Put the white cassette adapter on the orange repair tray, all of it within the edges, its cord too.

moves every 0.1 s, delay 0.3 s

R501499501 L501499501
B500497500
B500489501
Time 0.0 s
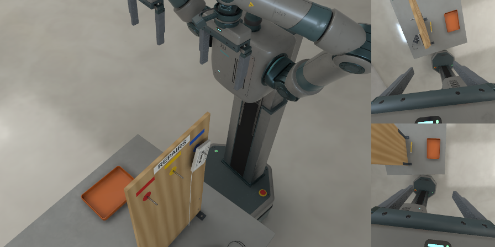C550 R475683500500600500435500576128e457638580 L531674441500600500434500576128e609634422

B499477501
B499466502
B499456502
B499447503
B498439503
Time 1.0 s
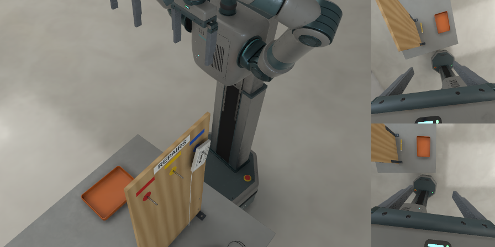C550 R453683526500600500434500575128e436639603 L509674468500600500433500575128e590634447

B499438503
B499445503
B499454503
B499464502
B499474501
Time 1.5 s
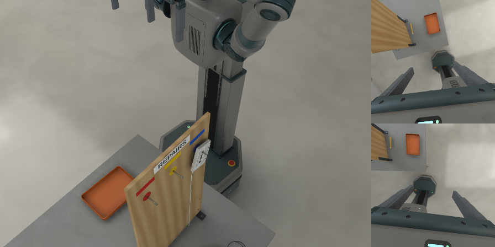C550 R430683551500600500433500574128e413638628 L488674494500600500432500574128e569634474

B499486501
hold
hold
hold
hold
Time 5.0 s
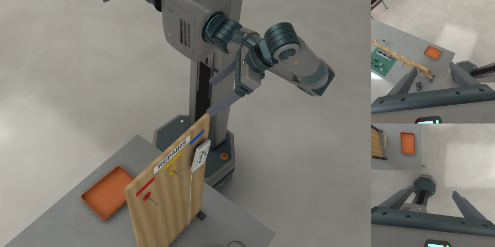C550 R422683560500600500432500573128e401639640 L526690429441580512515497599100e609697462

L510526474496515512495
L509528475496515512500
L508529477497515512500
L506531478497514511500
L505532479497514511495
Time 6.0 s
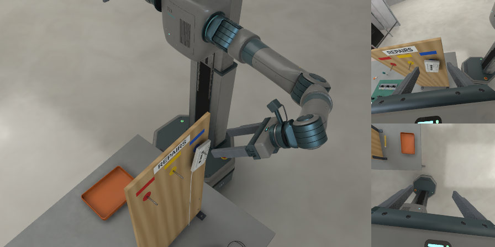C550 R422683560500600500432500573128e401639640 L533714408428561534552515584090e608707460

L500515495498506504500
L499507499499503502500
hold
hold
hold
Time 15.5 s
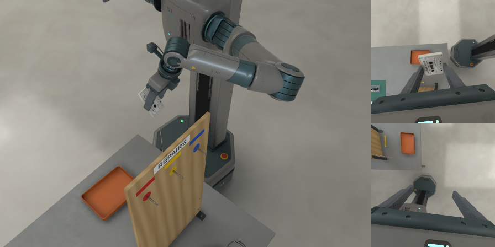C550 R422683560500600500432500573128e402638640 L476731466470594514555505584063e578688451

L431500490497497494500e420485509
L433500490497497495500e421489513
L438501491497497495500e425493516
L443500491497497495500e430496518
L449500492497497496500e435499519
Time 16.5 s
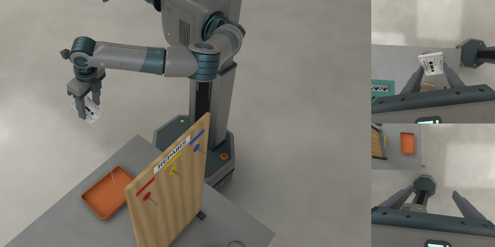C550 R422683560500600500432500573128e402638640 L423732457486599507548501588063e517676458

L486500497499499499500
L492500499
L496500500
hold
hold
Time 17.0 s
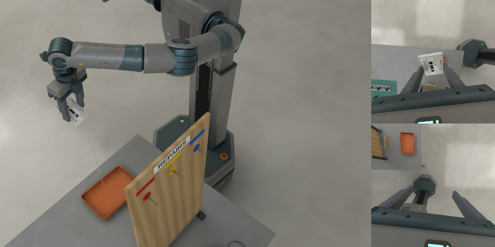C550 R422683561500600500432500573128e402638640 L411732454490599505546500589063e501678465

hold
hold
hold
L502499500
L503499499
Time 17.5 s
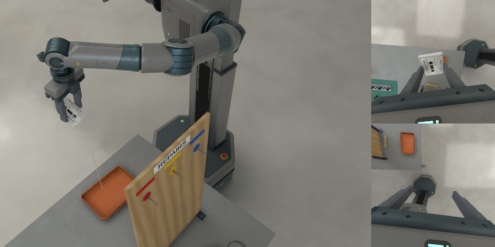C550 R422683561500600500432500573128e402638640 L410732454490599505546500589063e500678465

hold
hold
hold
hold
hold
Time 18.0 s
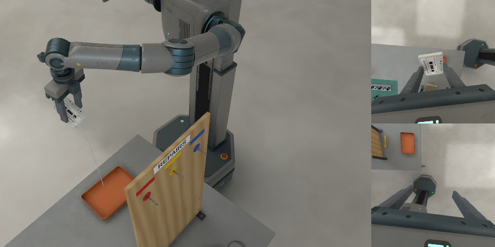C550 R422683561500600500432500573128e402638640 L410733454490599505546500589063e501678465

hold
hold
hold
hold
hold
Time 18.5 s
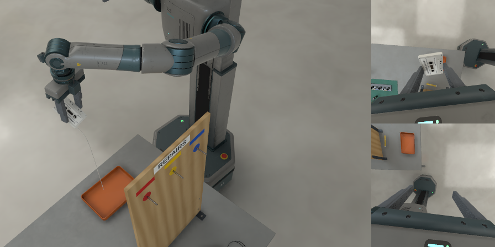C550 R422683560500600500432500573128e402638640 L410733454490599505546500589063e501678465

hold
hold
hold
hold
hold
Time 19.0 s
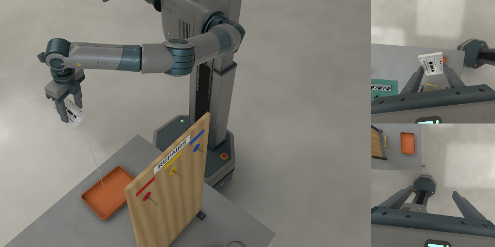C550 R422683560500600500432500573128e402638640 L410733454490599505546500589063e501678465

hold
hold
hold
hold
hold
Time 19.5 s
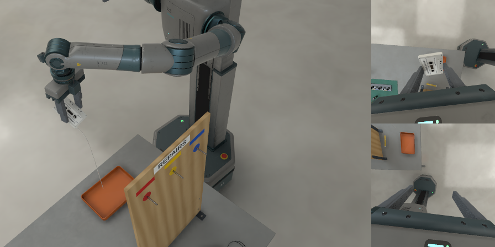C550 R422683560500600500432500573128e402638640 L410733454490599505546500589063e501678465

L499503498
L495509495
L490520489
L486530487
L491538497e489520498
L499540513e502514493
L511535533e516506487
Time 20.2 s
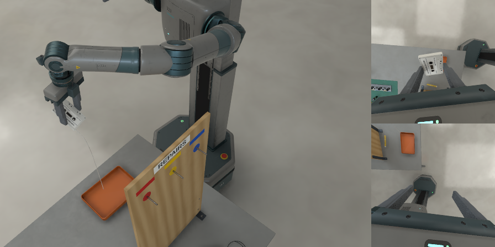C550 R422683561500600500432500573128e402638640 L409735452490599505546500589063e499680465

L520531545e521503486
L521537546e518507487
L518548538e509514489
L511559526
L507564515501501500500
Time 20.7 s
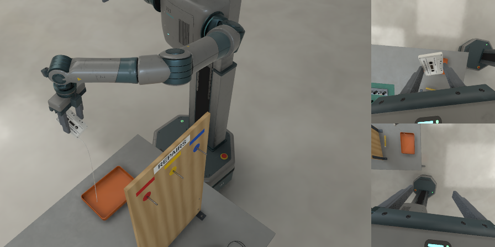C550 R422683560500600500432500573128e402638640 L408751458490599504545501589063e501685462

L508564501501504501500
L511562490502508502500e508540485
L509561483502512504500e508541486
L504562481503513504500e505545489
L497563481502514504500e498548494
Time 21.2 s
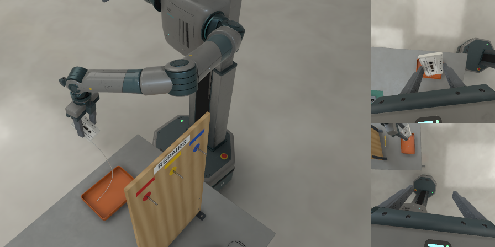C550 R422683560500600500432500573128e402638640 L413775469490599505547501588063e504694457

L492563480502514504500e493550498
L491563480502515504500e488549502
L492562480502515503500
L495563481500516501500
L499563482497517499500
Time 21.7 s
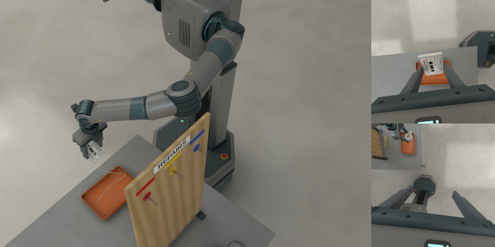C550 R422683560500600500432500573128e402638640 L414801461487599511562500578063e505712453

L505564483493517497500e475541517
L510562484490515495500
L513552482486510492500
L514539480483505489500
L514526479481502488500
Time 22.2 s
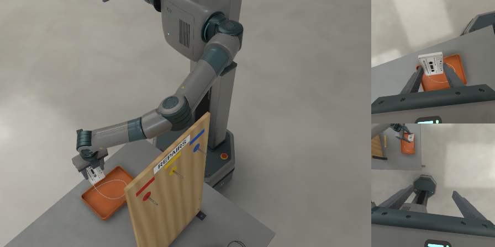C550 R422683560500600500432500573128e402638640 L412829453490598514579500561063e499732456

L514518480479501487500
L513514482479500487500
L511512485479500487500
L508512489479500488500
L507512492480500488500e470523533
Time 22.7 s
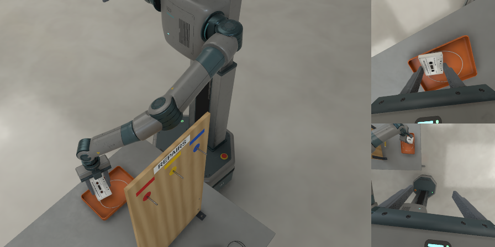C550 R422683560500600500432500573128e402638640 L418846444505600492585500553063e489739463

L505511495481500489500e473530534
L504510496483500490500e477534534
L503507499487500492500e482528530
L502504500491500495500
L502501500495500497500
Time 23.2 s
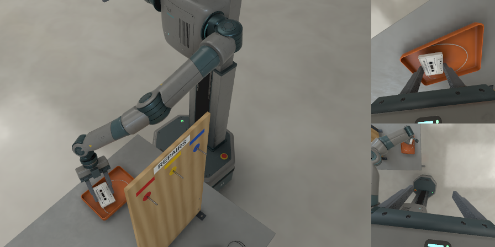C550 R422683561500600500432500573128e402638640 L421852439523591465584500554063e478745475

L501501500
hold
hold
hold
L502500501500500501512
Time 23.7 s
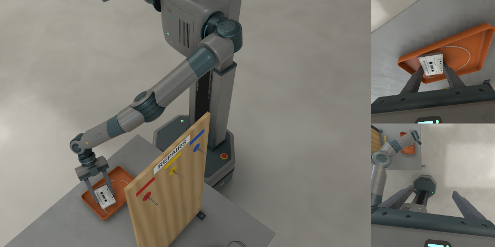C550 R422683561500600500432500573128e402638640 L421854439530583453584500554063e473752483

hold
hold
hold
L501498500
L501494500
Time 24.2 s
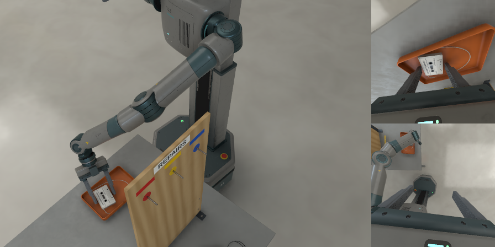C550 R422683561500600500432500573128e402638640 L421854439530583453584500553075e473752482

L501486501
L501472502
L500459503
L500446503
L500439503e504456484
L500438503
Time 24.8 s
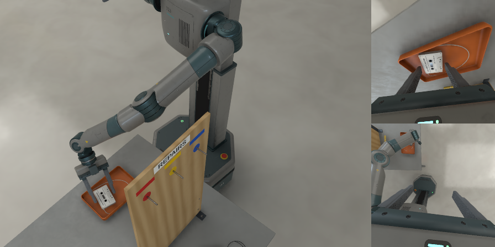C550 R422683561500600500432500573128e402638640 L421851439529583453585500553075e474749480

L500443503
L500457503
L501471502
L501484501
hold
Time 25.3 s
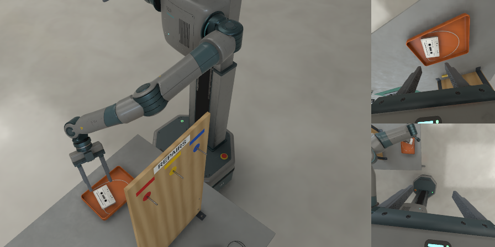C550 R422683561500600500432500573128e402638640 L421827440529583453585501553075e477731472

hold
hold
hold
hold
hold
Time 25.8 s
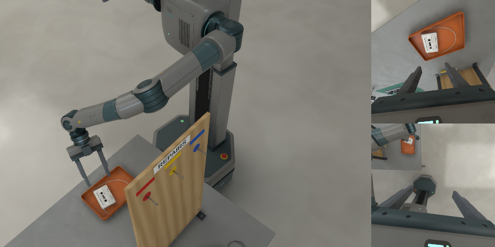C550 R422683561500600500432500573128e402638640 L420820440529583453584500554075e478726471

hold
hold
hold
hold
hold
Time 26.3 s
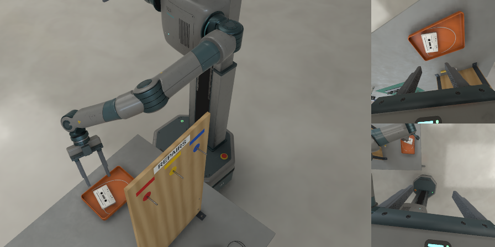C550 R422683561500600500432500573128e402638640 L420820440530583453584500554075e478726471

hold
hold
hold
hold
hold
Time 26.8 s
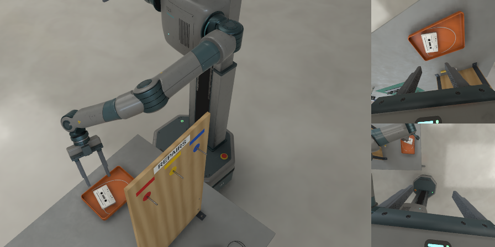C550 R422683561500600500432500573128e402638640 L420820440530583453584500554075e478726471

done
